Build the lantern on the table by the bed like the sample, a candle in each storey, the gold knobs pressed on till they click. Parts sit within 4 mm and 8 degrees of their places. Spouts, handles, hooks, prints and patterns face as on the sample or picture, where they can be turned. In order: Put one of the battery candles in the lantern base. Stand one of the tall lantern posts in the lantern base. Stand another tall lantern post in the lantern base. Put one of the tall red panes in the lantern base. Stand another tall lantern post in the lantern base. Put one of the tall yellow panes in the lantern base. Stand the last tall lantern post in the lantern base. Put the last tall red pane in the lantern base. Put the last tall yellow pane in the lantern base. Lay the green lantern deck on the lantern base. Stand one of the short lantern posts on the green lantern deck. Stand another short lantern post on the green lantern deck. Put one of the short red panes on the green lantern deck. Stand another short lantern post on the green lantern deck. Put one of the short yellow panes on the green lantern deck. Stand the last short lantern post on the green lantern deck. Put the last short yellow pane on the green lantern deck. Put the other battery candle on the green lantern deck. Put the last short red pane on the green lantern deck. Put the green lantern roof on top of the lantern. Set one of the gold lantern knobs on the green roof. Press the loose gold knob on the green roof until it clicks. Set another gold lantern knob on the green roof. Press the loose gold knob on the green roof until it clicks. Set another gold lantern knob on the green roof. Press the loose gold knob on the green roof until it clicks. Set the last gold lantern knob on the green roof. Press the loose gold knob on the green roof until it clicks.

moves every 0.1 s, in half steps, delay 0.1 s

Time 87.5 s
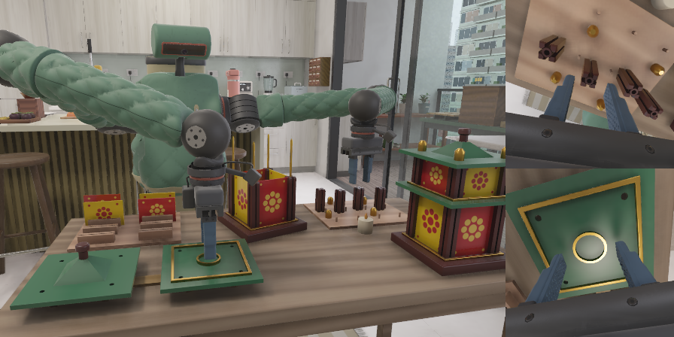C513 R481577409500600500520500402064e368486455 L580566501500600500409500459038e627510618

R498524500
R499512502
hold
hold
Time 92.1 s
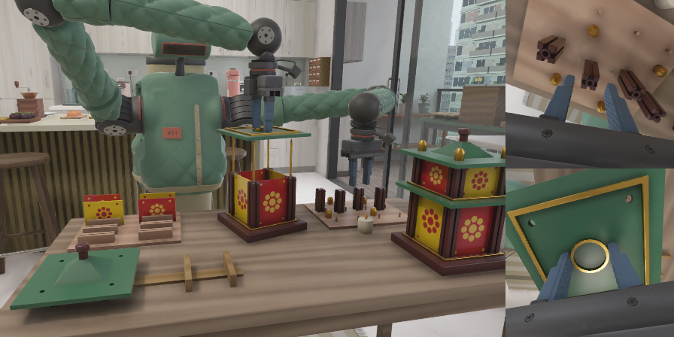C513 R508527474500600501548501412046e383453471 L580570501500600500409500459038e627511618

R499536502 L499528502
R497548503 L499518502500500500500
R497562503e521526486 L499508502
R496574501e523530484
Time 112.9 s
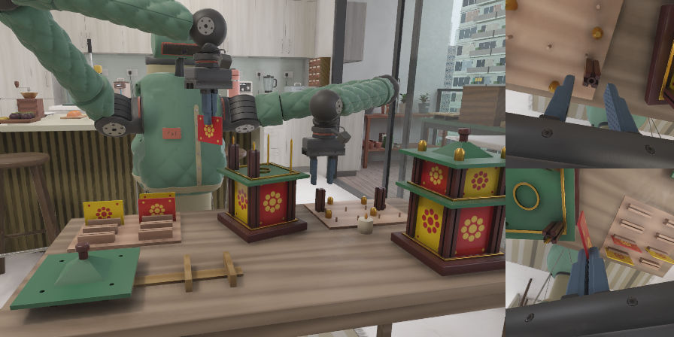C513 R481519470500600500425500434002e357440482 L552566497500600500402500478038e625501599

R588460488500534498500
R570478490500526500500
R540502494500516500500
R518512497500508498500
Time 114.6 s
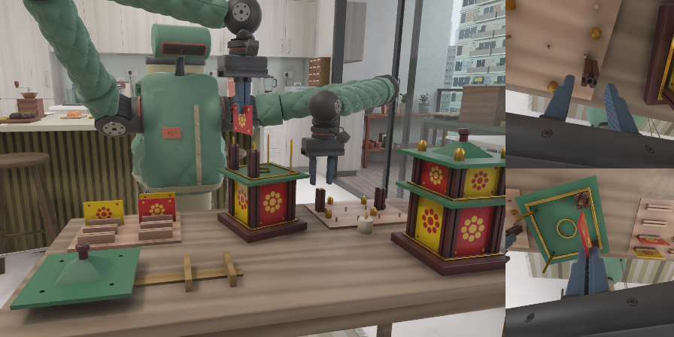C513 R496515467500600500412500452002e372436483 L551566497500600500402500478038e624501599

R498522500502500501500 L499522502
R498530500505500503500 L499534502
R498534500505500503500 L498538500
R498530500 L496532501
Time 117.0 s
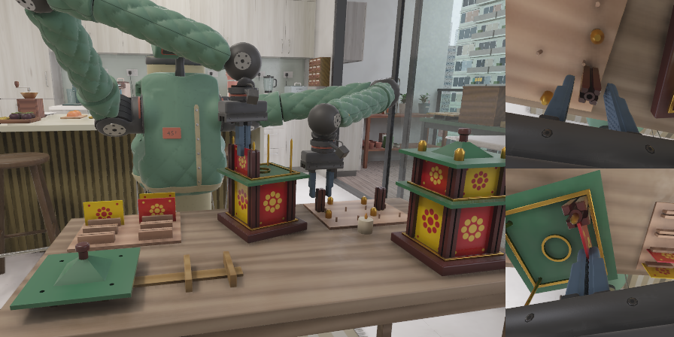C513 R496540467500600500412500452020e377443477 L551575497500600500402500478020e625504598

hold
R497500503
R497488503
R497470503 L499496502
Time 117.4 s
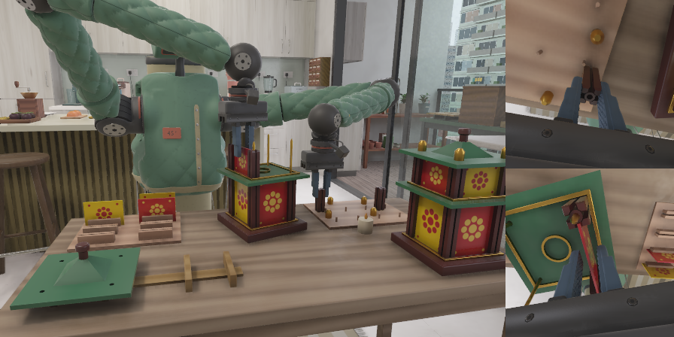C513 R496540467500600500412500452020e377443477 L551575497500600500402500478020e625504598

R488452501500496500500 L499486502
R471440501500490500500 L497474503e497486497
R447454501500480500500 L496456501e495478495
R422484501500470500500 L494436500
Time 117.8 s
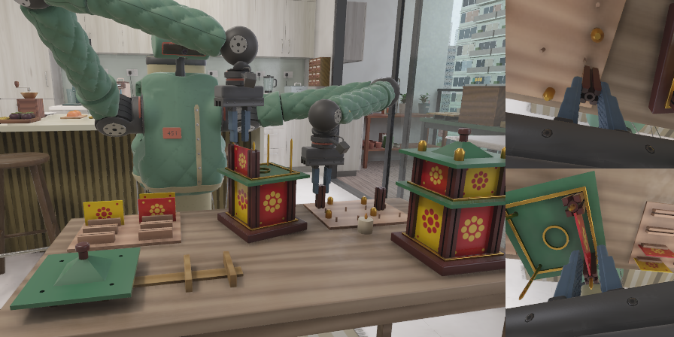C513 R491529467500600500417500445020e369441479 L551570497500600500402500478020e625502598

R409514501500464500500 L487420499
R405526500500462500500e417532488 L483408498500496500500
R405532502500460500500e417534490 L474402496500494500500e487456483
R406532503500462500500e417538492 L464404497500492500500e485450473
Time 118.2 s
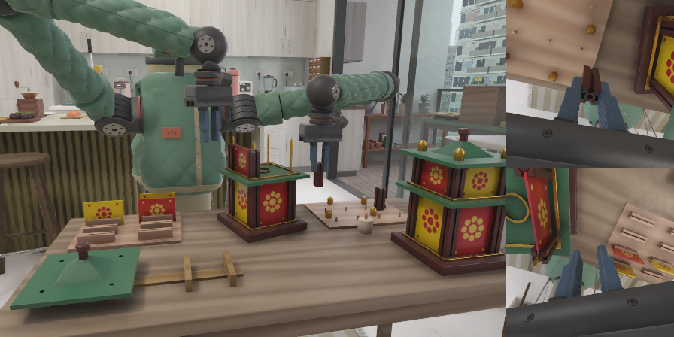C513 R472533467500600500434500425020e350446478 L548551497500600500403500476020e623496598

R403532502500462502500e414542493 L453406495500490500500e480446464
R403532502500462502500e415544497 L443412494500488500500e476444456
R405532502500462500500e414546501 L436420492500486500500e473442451
R405532502500462500500e413546508 L430426493500486500500e468440446
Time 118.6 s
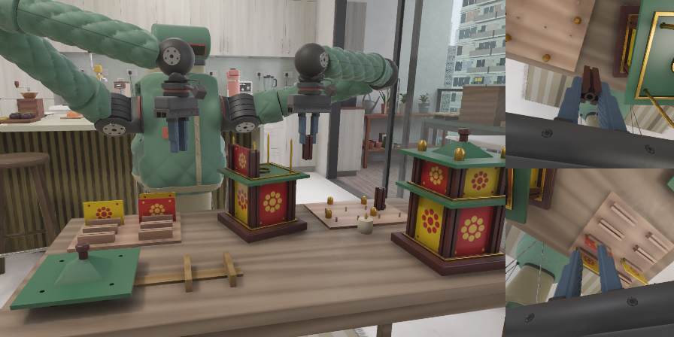C513 R452540468500600500458500409020e329455478 L537532495500600500405500468020e619484591

R405530502500462500500e414548512 L426430492500484500500e465440445
R408530503500462500500e415550516 L423432491500484500500e461438444
R405534502500462500500e412552518 L423438491500484500500e457438445
R405538502500462502500e415554522 L428450494500484500500e460446450
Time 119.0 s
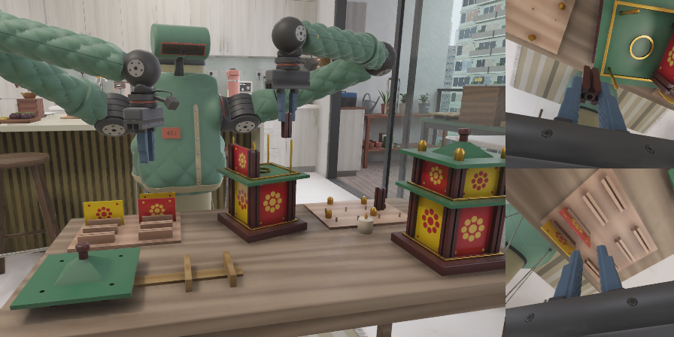C513 R433546468501600500485500401020e310465483 L521518493500600500410500457020e611471581

R405544502500462502500e418558525 L445470495500488500500e469464458
R408552503500462500500e417562530 L466494496500492500500e480482470
R418560502500466500500 L484506500e489494480
R435564502500474502500 L494506501e495498489
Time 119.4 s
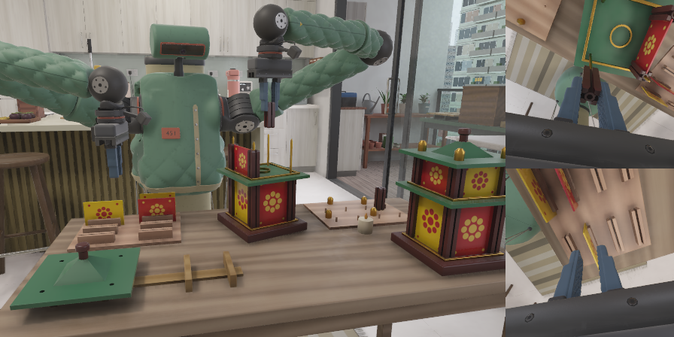C513 R414557468501600500512500401020e291478489 L513515492500600500413500451020e607466576

R457558501500482502500
R480544501
R494528501498498500500
hold
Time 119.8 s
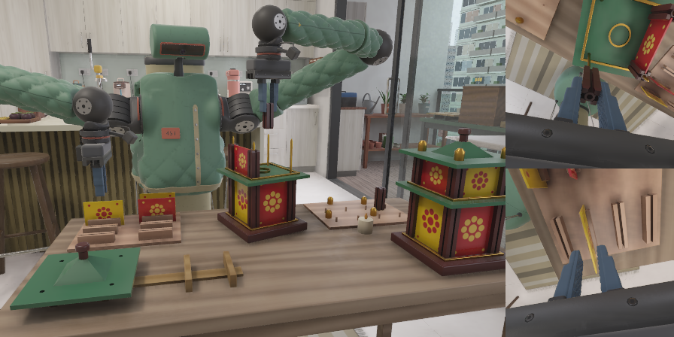C513 R407566468500600500520500402020e287485491 L513515492500600500413500451020e607466576

R500502502
R500500502500500500500
hold
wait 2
R503502503 L503502503
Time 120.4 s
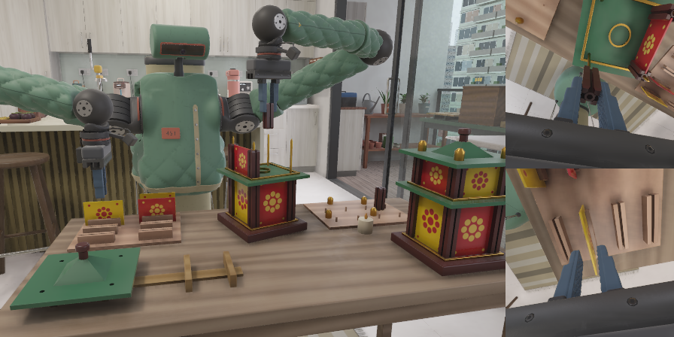C513 R407566468500600500520500402020e287485491 L513515492500600500413500452020e607466576

hold
R502500501
hold
hold
R500514502 L500514502500500502500
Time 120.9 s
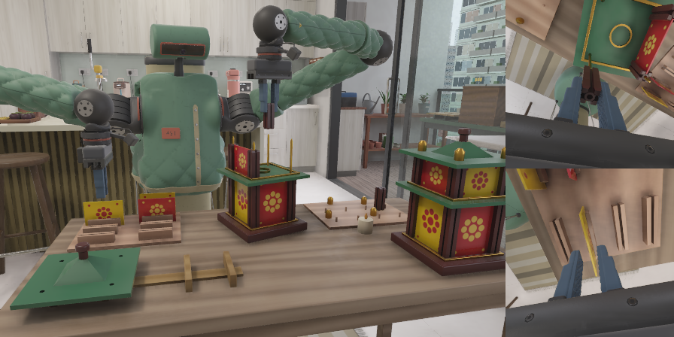C513 R408566468500600500520500402020e287485490 L513515492500600500413500452020e607466576

R501528504 L500528502500498502500
R501536504 L500536500
R500534502e512502489 L500538500
R500528500e510502489 L500554502e502514485
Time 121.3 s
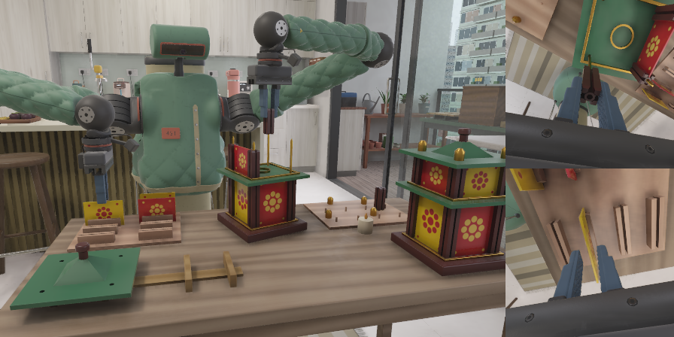C513 R408572468500600500520500402020e288487489 L513520492499600500413500451020e608469575

R500520502e508504492 L499572504e504520484
L499578504e506524484
R500504502 L500570502e504524483
L500550502
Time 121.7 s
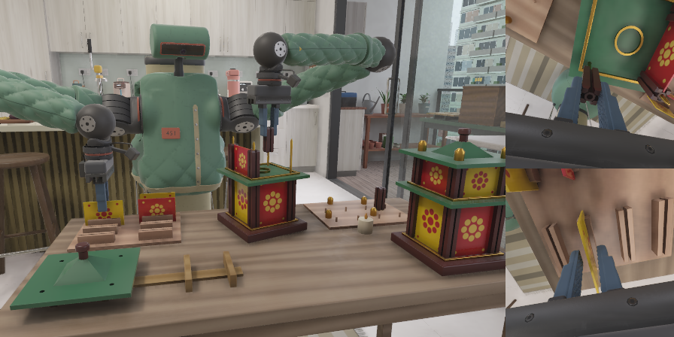C513 R408575468500600500520500402020e288487488 L513535492499600500413500451020e610474573

L500530502
L500514502500500500500
hold
L499502502
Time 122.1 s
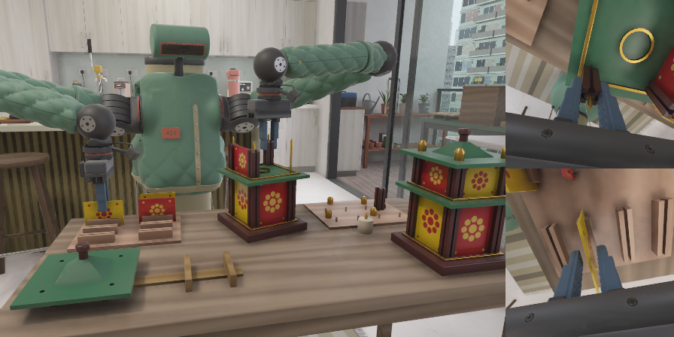C513 R408575468500600500520500402020e288487488 L513540492499600500413500451020e610475572

hold
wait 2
R499500502500500500480 L500500502500500500518
hold
hold
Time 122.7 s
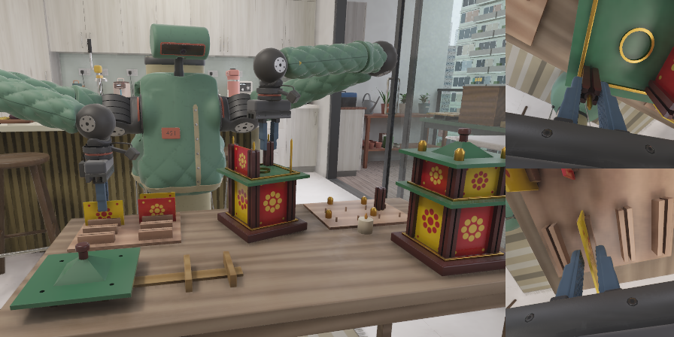C513 R408575468500600500520500402002e288487488 L513540492499600501413500451038e610475572

R500502502
R500500502 L500492502
L500472502
R500488502 L503448503e493480506
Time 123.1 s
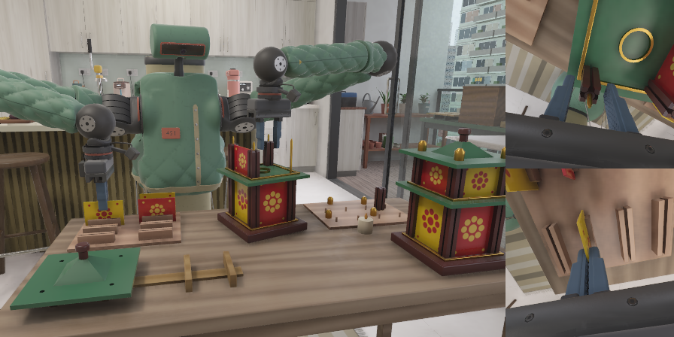C513 R408575468500600500520500402002e288487488 L513538492499600501413500451038e610475572

R500472502 L509430504e493474514
R500452502 L535430508500502500500e506488530
R505436503 L571444511500504500500e521512548
R518422506500498500500 L598476512500504500500e532534560
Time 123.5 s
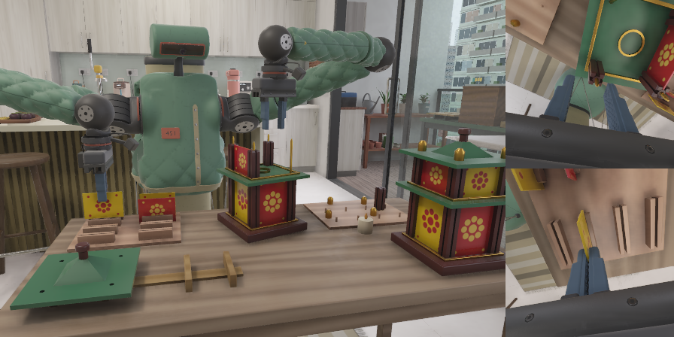C513 R408566468500600500520500402002e287484490 L520524493499600501412500452038e612473580

R539408509500496500500 L611504515500506500500e535548565
R557408512500494502500 L611528515e534554561
R574416516500494502500 L609540513500504498500e531556558
R585428519500492500500 L604544513500506498500e527554555
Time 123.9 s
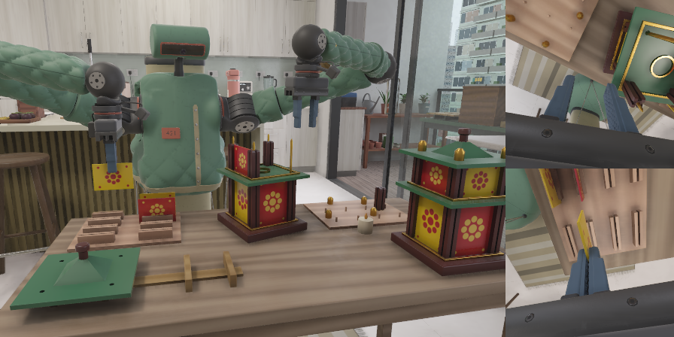C513 R420547470500600500524500403002e297472488 L544528495499600501411499455038e620485595

R592438520500492498500 L602546513500506498500e522552554
R596446521500490498500 L600548513500504498500
R600454520500490500500e603452465 L600548513500504498500
R602460521500490500500e608454468 L599552514500506500500
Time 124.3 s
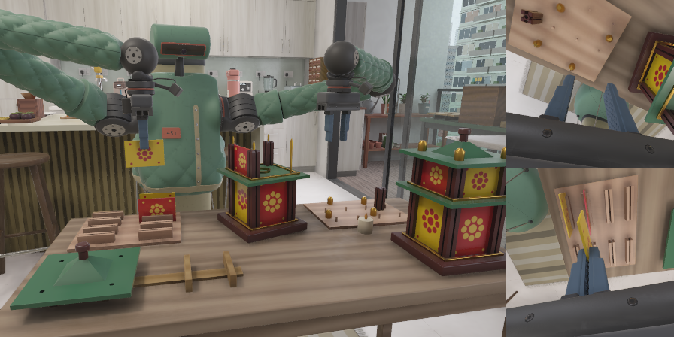C513 R440535474500600500530500405002e316461482 L565538498500600500409500458038e625497608

R605460523500490500500e610456472 L599554514500506500500
R603460523500490498500e608464477 L594560513500504498500
R599460522500490498500e605468481 L587566511500504498500
R598460520500490498500e605472483 L575570510500504498500
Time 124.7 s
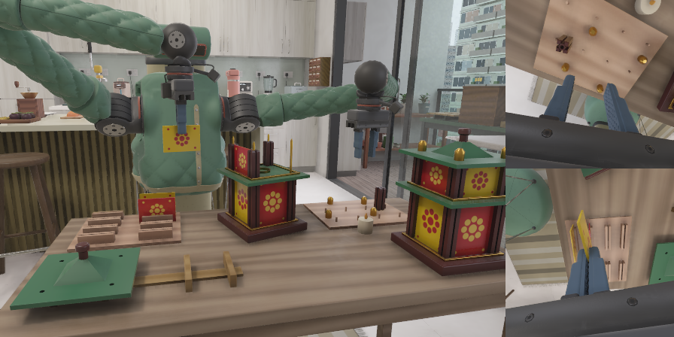C513 R463526478500600500537500407002e338452477 L586551500499600501408500462038e627507619

R601460522500490498500e608474487 L558574508
R602462521500490500500e611478490 L539568507498502499500
R602460521500490500500e612480494 L519552503
R598464520500490498500e607484497 L504528501
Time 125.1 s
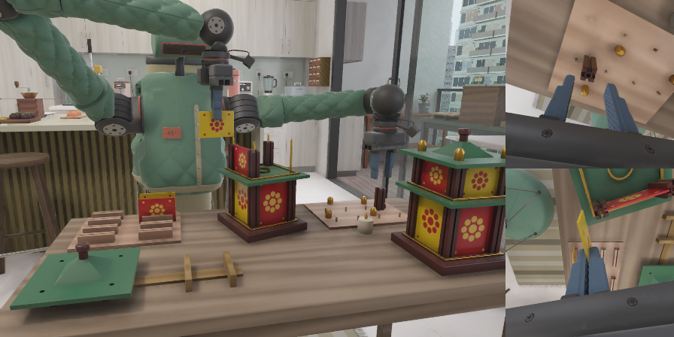C513 R485517482499600500544500410002e360446476 L596565501500600500407500463038e627513624

R592470522500492498500e601490499
R573486519500494498500e586498499 L496502501
R546506511500496498500e559506495
R519514503e533508494
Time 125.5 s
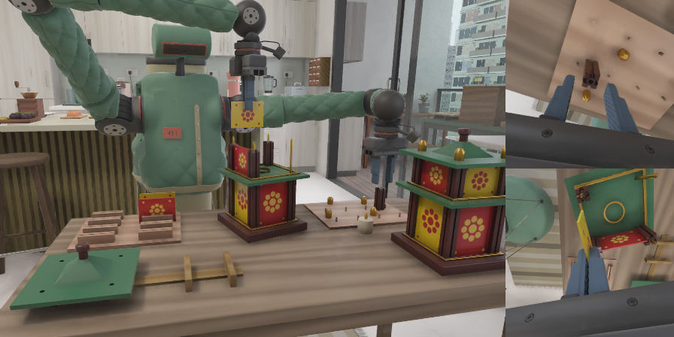C513 R501514486500600500548500412002e375445476 L596566501500600500407500463038e627513624

R504510501500498500500e519508495
Re514506497
R497500503
hold
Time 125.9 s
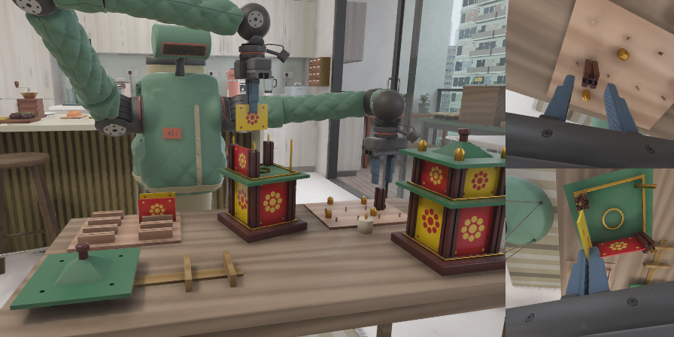C513 R502515486500600500549500413002e376445476 L596566501500600500407500463038e627513624

L499500502
hold
R494502501 L494498501
hold
R494500501
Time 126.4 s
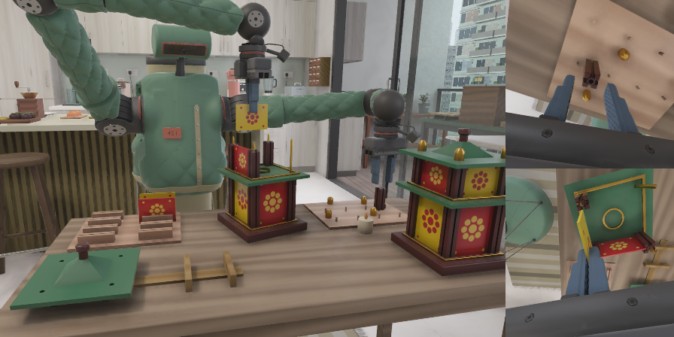C513 R502515486500600500549500413002e376445476 L596566501500600500407500463038e627513624

R496500501
hold
R498502500 L499502502
R496512501 L498514500
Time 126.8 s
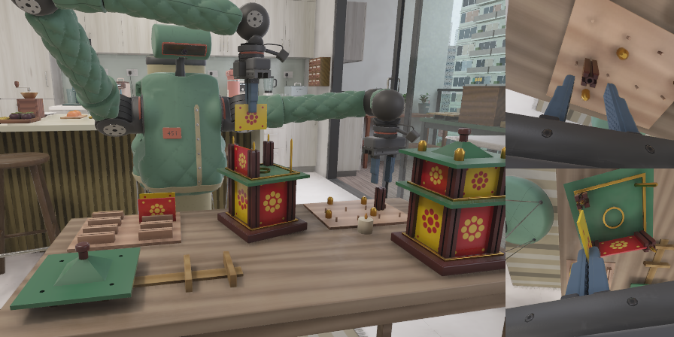C513 R501515486500600500549500413002e376445476 L596566501500600500407500463038e627513624

R497524503499500502500 L498526500
R497532503497500505500 L498534500
R499532502497500505500 L499536502
R498526500 L499530502
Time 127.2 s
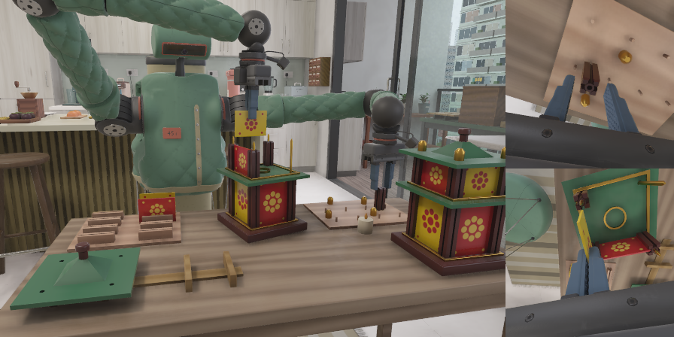C513 R501521486497600498549500413002e378446475 L596572501500600500407500463038e627514623

R498520500 L496520501
R499512502 L496508501
R501506504501500498500
R501506504e509506496
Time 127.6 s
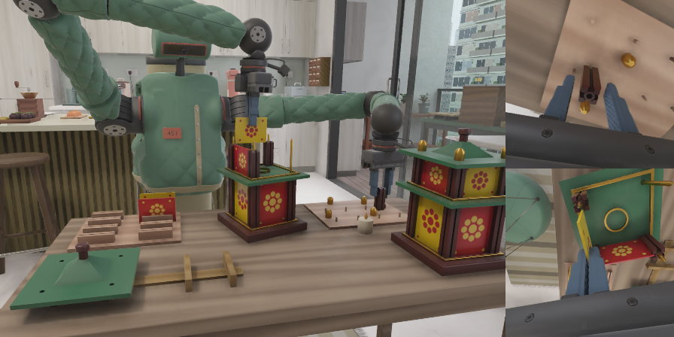C513 R502524486497600499549500413002e379448474 L595575501500600500407500463038e627515623

R499508502501500496500e505506495
R496514501501500496500e504510493
R494522500e503516489
R494536500502500500500e509522485
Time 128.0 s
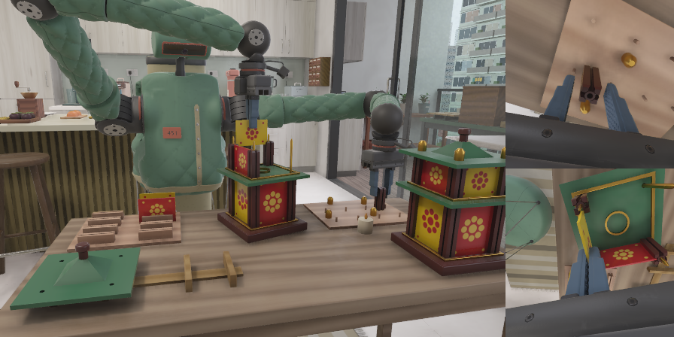C513 R502527486500600499549500413002e378449473 L595575501500600500407500463038e627515623

R496548501e513524484
R498554500e517524485
R498552500e517522485
R497540503e514518488
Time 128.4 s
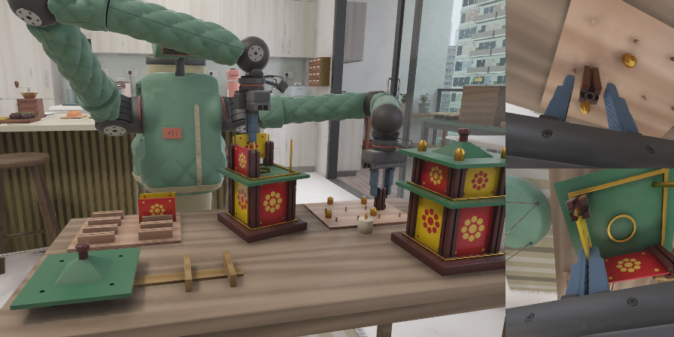C513 R501537485499600500549501413002e379453470 L596575501500600500407500463038e627515624

R497526503
R496512501
hold
hold
